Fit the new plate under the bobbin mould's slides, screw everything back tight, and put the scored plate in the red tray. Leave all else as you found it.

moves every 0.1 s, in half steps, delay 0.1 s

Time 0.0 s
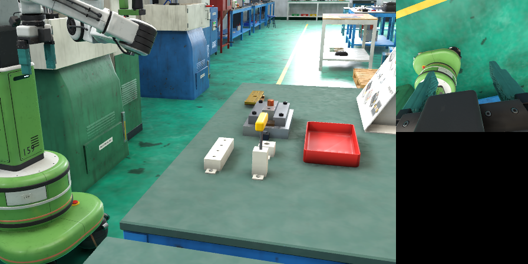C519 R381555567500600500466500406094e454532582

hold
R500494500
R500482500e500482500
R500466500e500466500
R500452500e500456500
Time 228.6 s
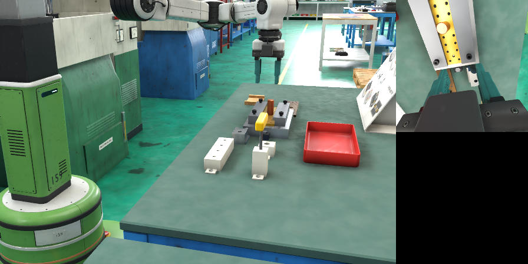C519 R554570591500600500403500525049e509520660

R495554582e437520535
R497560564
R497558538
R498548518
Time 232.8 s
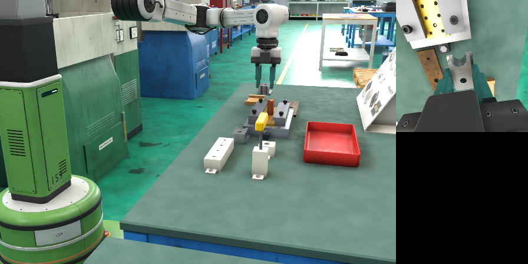C519 R557576607500600500403500523035e499523666

R525536466500490498500
R512548484500492498500e510524486
R504538494500496500500e502516494
R500522500500498500500e498510498
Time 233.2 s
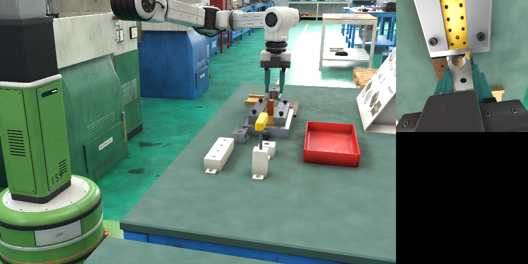C519 R562581600500600500401500516035e507525661

R498510500e498506500
hold
R500498500
hold
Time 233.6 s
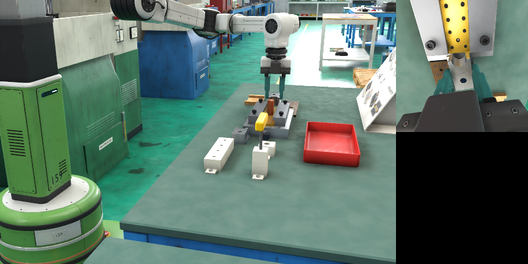C519 R562584599500600500401500515035e507527660

hold
R498500500
R498502498500498500500
R498502494
R498498492
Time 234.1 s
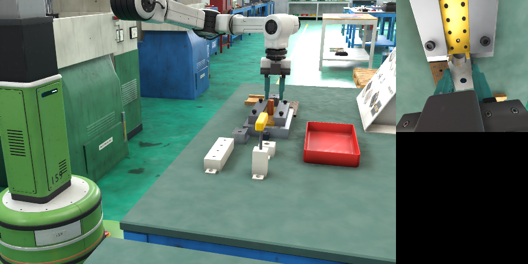C519 R562585599500600500401500515035e506527660

R496498496
R494498498
R496498498500504500500
R498498494500508500500
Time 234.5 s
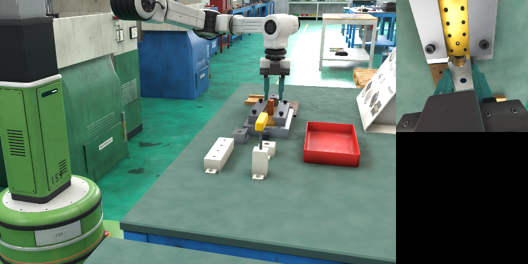C519 R561585598500600500401500514035e507527660

R498498492500510500500
R500498490500512500500
R500498490500510500500
R500498490500508500500
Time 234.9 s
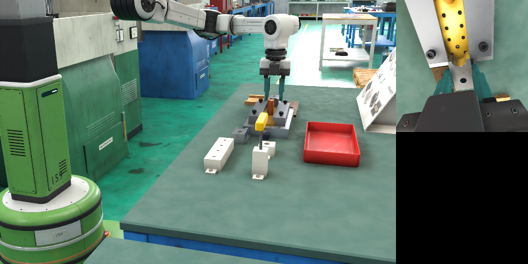C519 R562585597500600500403500522035e507527660

hold
hold
hold
R494498482
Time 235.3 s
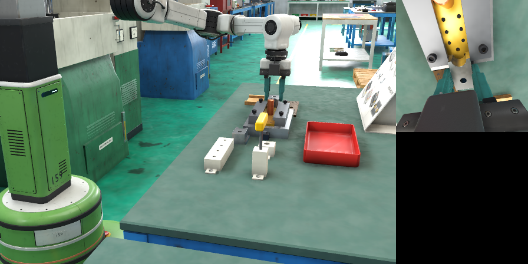C519 R562585596500600500403500525035e508527659

R491498462
R489498450
R487498446
R487500446e528502472
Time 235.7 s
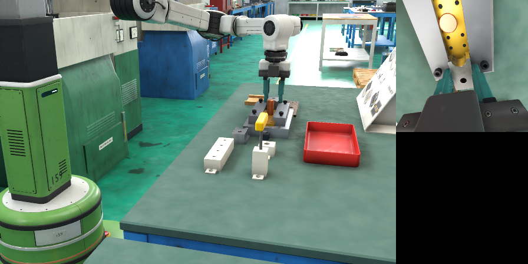C519 R560585588500600500403500525035e511528656

R487500450e526498474
R491500462
R494500476
R496500484
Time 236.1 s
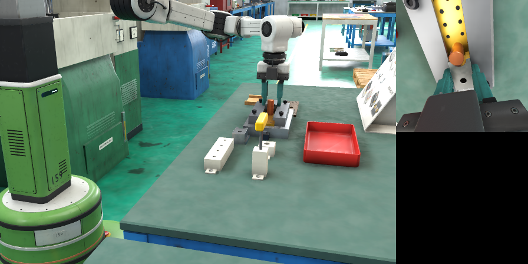C519 R557585578500600500403500525035e517528651

R496500488
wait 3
R500500500500500500515
R500500500500500500514
hold
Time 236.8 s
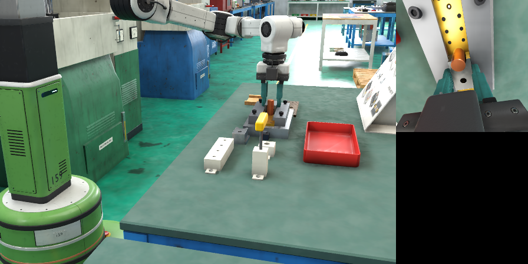C519 R557585576500600500403500525035e518529649

hold
hold
hold
hold
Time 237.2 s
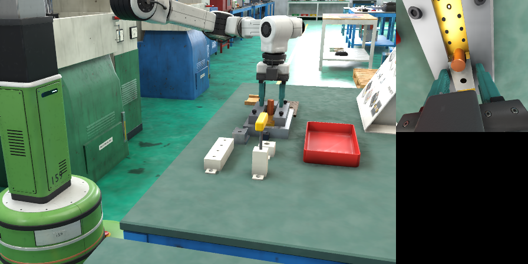C519 R557585576500600500403500525049e518529649

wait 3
R498478498
R496454496
R488434482
R477432466
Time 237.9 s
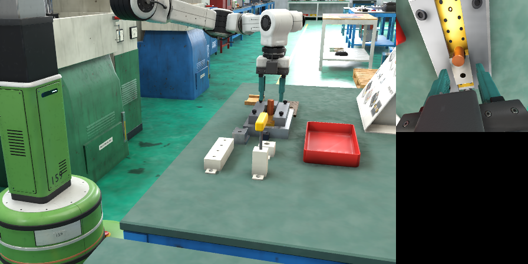C519 R556579576500600500403500524049e519527649

R463458441e533478469
R449492421e539496453
R443518413e539514443
R443530415
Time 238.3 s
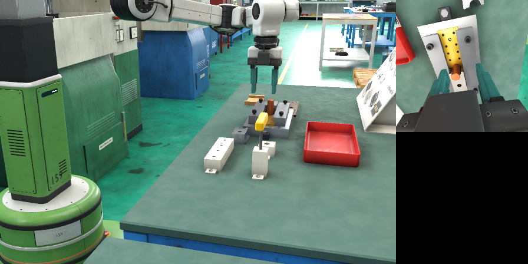C519 R549572564500600500403500525049e525522643

R445536415
R445536415
R449536421
R455538433
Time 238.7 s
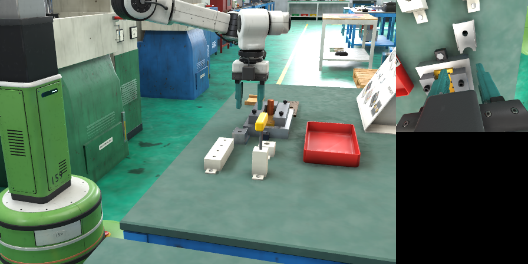C519 R535580544500600500403500525049e532529628

R471542458e511520458
R486540478e502518482
R496524494
R498508498
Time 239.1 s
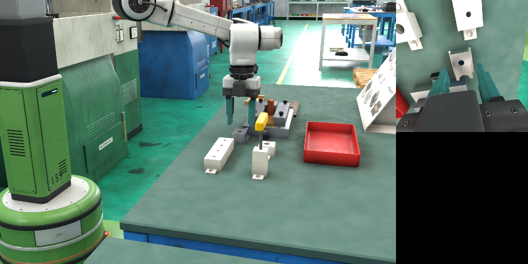C519 R530588536500600500403500525049e535534618

hold
hold
R500510502
R500520502
R500526502
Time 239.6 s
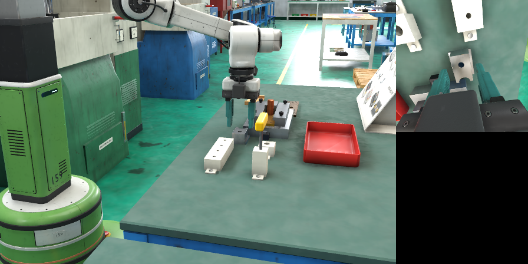C519 R530590536500600500403500525049e535535618

R500524500
hold
R500504500
R500500500
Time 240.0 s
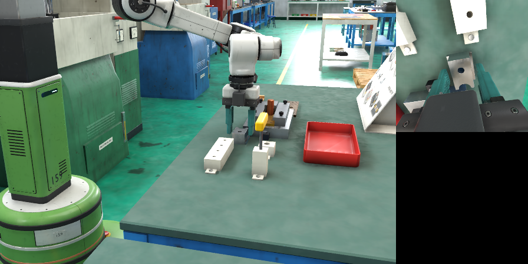C519 R530594536500600500403500525049e534538618

R500500500500502500460
R500498500500502500460
R500498500500500500460
R500498500500500500460
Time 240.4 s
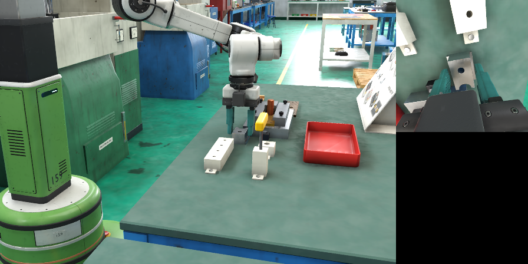C519 R530594536500600500403500525041e534538619

R500500500500500500463
hold
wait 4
R500490500
R498478500
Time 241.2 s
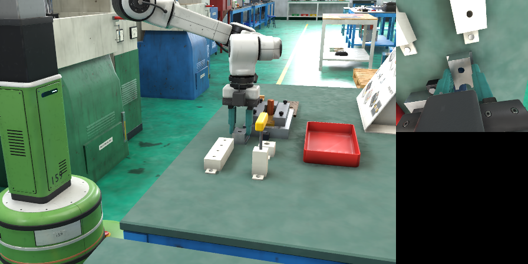C519 R530594536500600500403500525035e534538619

R498464498
R500456500
R500450500
R500454500
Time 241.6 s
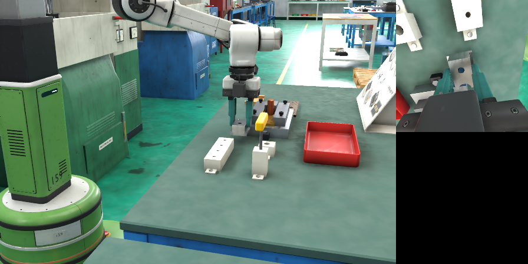C519 R530588536500600500403500525035e535535618

R500472500
hold
hold
R500496500
R500494500
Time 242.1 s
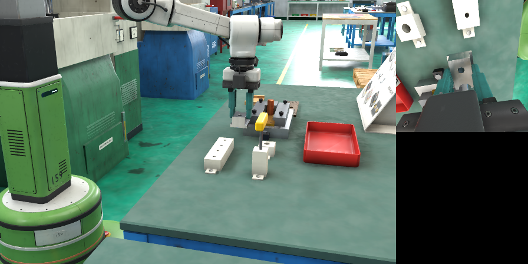C519 R530582536500600500403500525035e536532618

R502480500500498500500
R508464502500496500500e506476500
R526454504500496500500e506470506
R548454509500494500500e506466508
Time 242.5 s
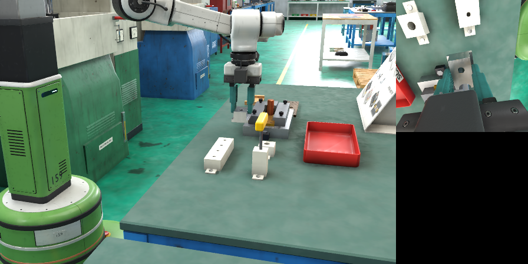C519 R530579536500600500403500524035e536530618

R566470513500492500500e502476512
R576492515500492498500e498490514
R556524511500492500500e494510512
R530548506500494500500e492524508
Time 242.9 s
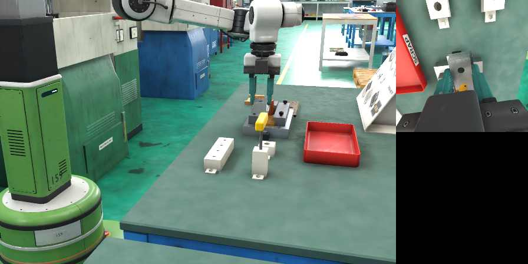C519 R544573538500600500402500519035e537525620

R512548502500496500500e494522500
R504532500500496498500
R498516500
R498508500
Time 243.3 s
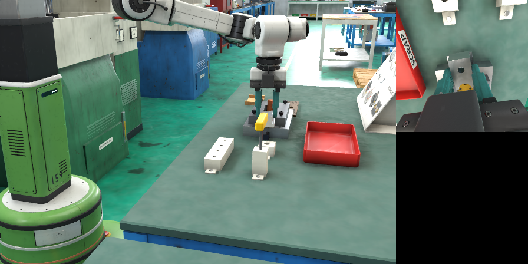C519 R548583539500600500401500515035e535529620

hold
hold
hold
R500498500
R500502502
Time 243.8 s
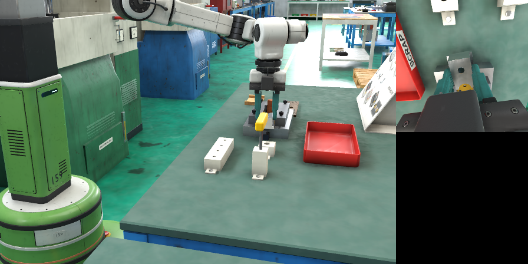C519 R548584539500600500401500515035e535530621

R500500504
R500498506
R502496506
R504498506
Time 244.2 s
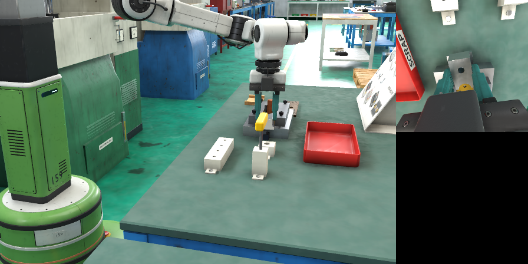C519 R548585539500600500401500515035e535531621

R506498508502504500500
R504498510502508500500
R500498510500510500500
R498498510500510500500
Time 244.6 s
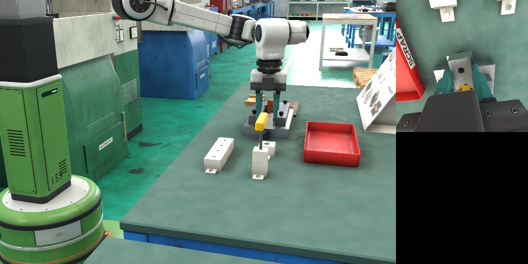C519 R548585541500600500402500518035e534531622

R498498510500510500500
R498496508500508500500
hold
R500498502
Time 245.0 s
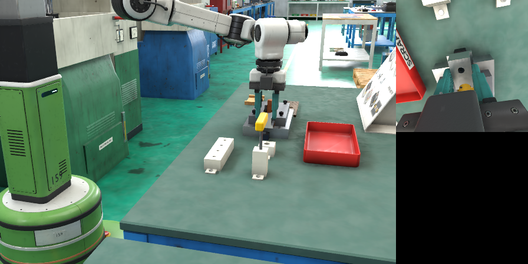C519 R548585543500600500403500525035e534530624

hold
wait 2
R504496518
R507496538
R511496550
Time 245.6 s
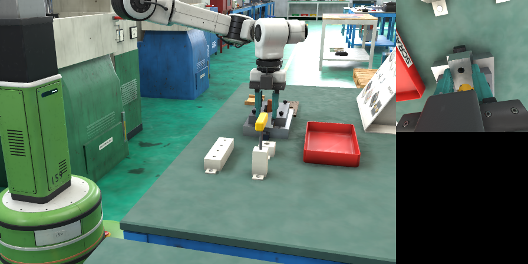C519 R549585546500600500403500524035e533530625

R511496552e479492544
R513496552e477492546
R511496550e477494540
R507496536e484494528
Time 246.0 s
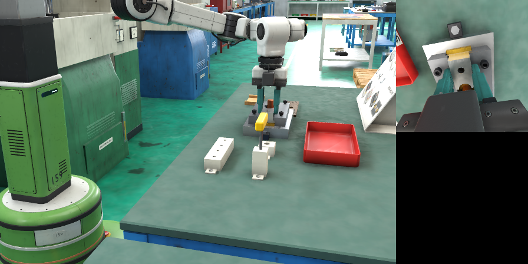C519 R552585557500600500403500524035e529529635

R506498524
R504498514
R502496512
hold
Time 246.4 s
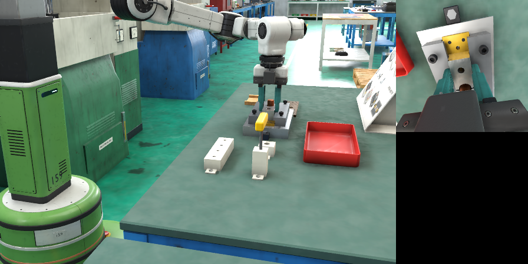C519 R553585561500600500403500525035e526529639

hold
hold
R500500500500500500515
R500500500500500500514
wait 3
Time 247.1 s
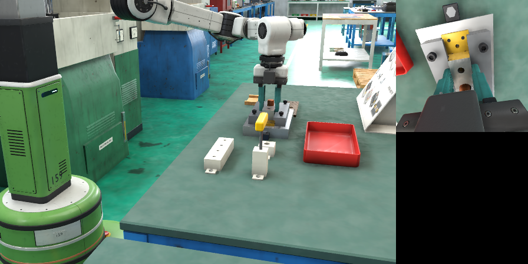C519 R553585562500600500403500525035e525529640

hold
hold
hold
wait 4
R500476498500492500500
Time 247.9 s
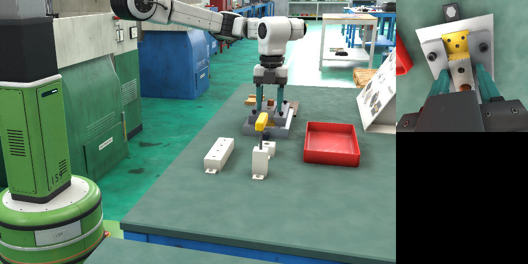C519 R553585562500600500403500525049e525529640

R498454496500480500500
R496438490500472500500
R496436480500466500540
R495440468500464500540e524470472
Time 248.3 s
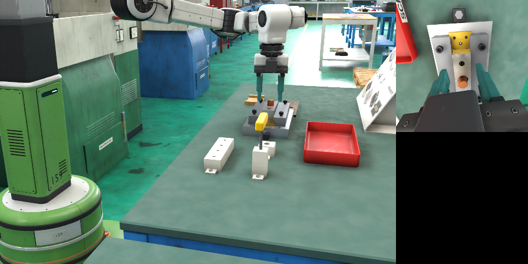C519 R553575561500600500400500509049e527526639

R493450456500464500540e531454465
R489462442500462500540e535446455
R487472430500462500538e535464445
R485480420500464500500e535484431
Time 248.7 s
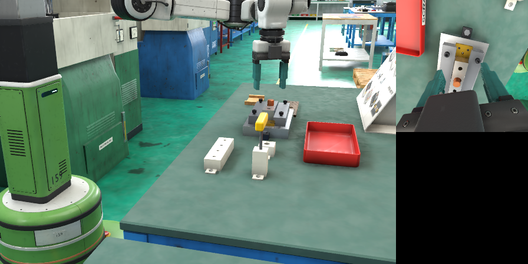C519 R551565550500600500402500481069e533517632

R483488414500464500500e533494425
R483490412500462500500e529496420
R483490412500462500500e525496418
R483490412500464500500e521496418
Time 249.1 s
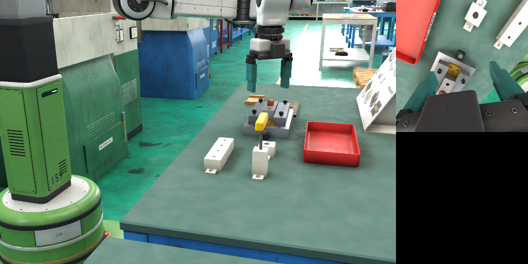C519 R547562531500600500411500454094e540514615

R483490412498464500500e517494414
R483488412498462500500e513488414
R483490412500462500500
R483490412500464500500
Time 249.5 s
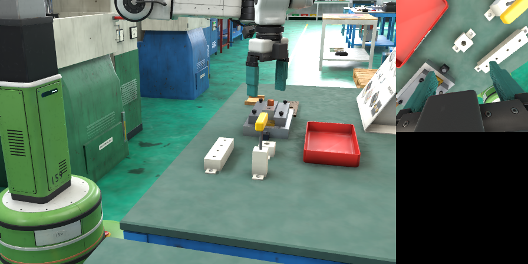C519 R543560512500600500427500432094e544513596

R483490412498464500500
R483490412498464498500
R483492412500464498500e489490412
R483494416500464500500e485488414
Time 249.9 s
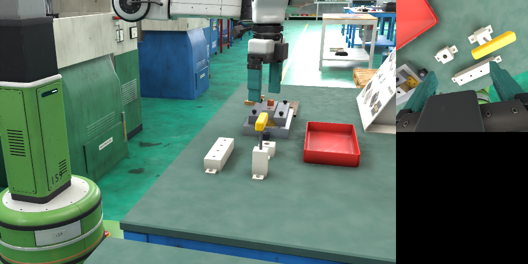C519 R540558495500600500445500416094e543511577

R485500424498464500500e485490430
R491518448498468500500e489506454
R494528472500476500500
R498520488500486500500
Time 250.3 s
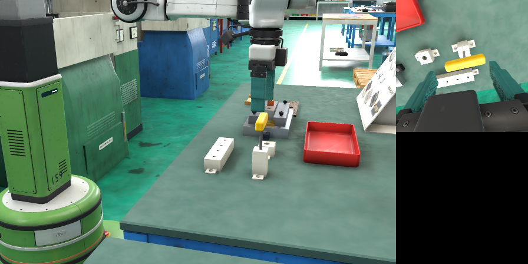C519 R537560479500600500471500404094e540510562

hold
hold
R500500502
hold
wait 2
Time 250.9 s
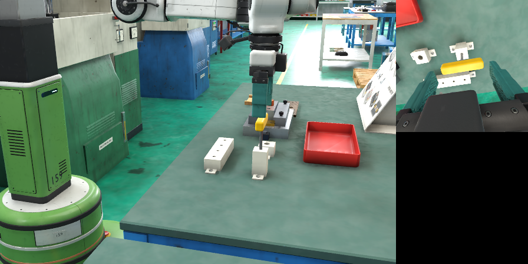C519 R537562478500600500475500403094e540512560

R500500502
hold
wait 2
R500512498
R498524498
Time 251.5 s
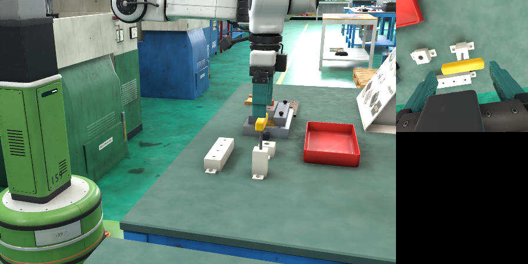C519 R537562479500600500475500403094e540512561

R498530498
R500528500
R500528500
R500526500
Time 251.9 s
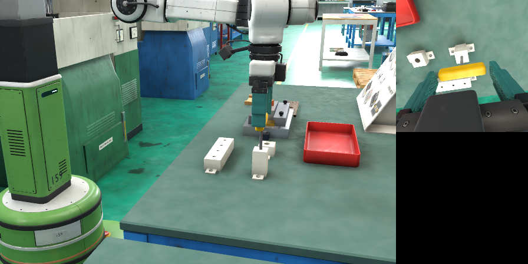C519 R537567478500600500475500403094e540515560

R500516500
hold
hold
R498498500500500500460
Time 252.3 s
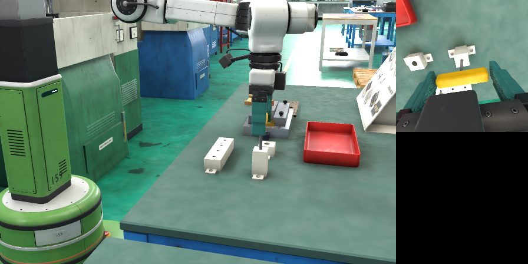C519 R537572478500600500475500403094e539518560

R498498500500500500460
R500498500500500500460
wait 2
R498500500500500500460
R498500500500500500490
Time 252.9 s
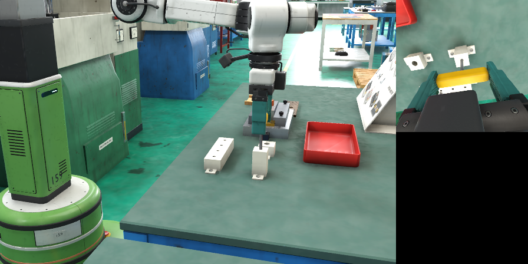C519 R537572478500600500475500403084e539518560

R500500500500500500490
R500500500500500500490
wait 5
R500478500
R500454500
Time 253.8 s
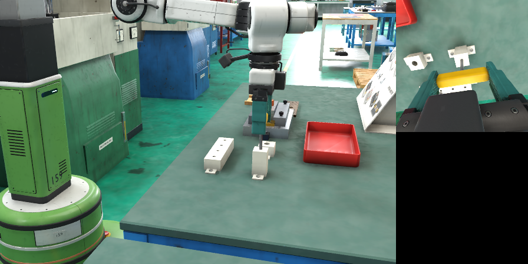C519 R537572478500600500475500403083e539518560

R498436500e502460498
R498434500e502460500
R500438502e504464496
R500450500500500500500e500474496
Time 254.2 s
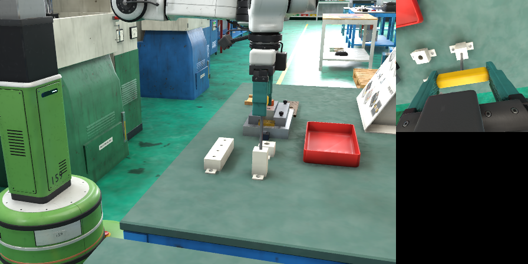C519 R537560478500600500475500403083e540511560

R500468500e500482496
R500490500
hold
hold
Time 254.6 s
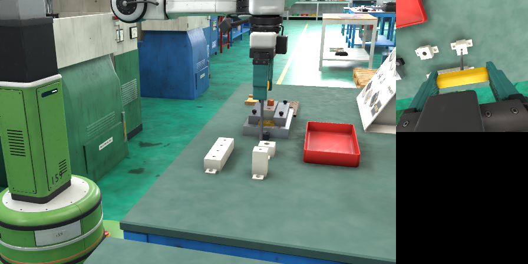C519 R537553478500600500475500403083e540507560

R502480510500484500500
R508464524500468500500
R517470554500462500500
R525490582500462500500e519498584
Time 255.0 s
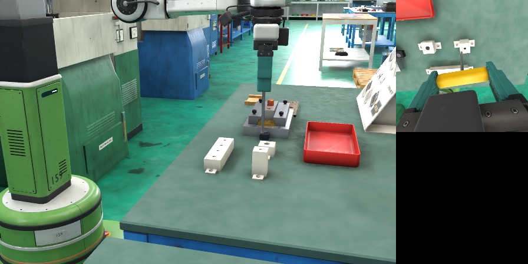C519 R538548482500600500490500401083e540505562

R532498603500462500500e516488604
R532500607500462502500e512480608
R532502607500460502500e504488608
R532500607500460500500
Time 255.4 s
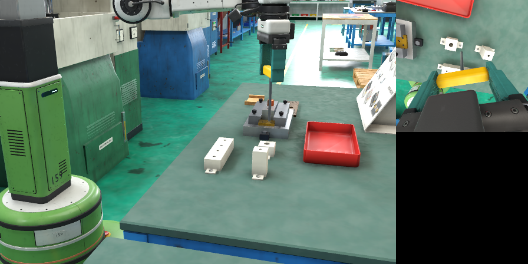C519 R545548504500600499519499402083e544504582

R534504609502462500500
R534498609502462502500
R532502607500462502500e480502600
R532502607500462500500
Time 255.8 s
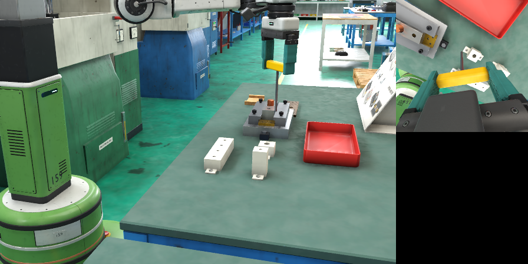C519 R552549524500600500543500410083e543504605

R530504603502462500500
R528510590502462500500
R519522560500462500500
R509532532500458500500e490552520
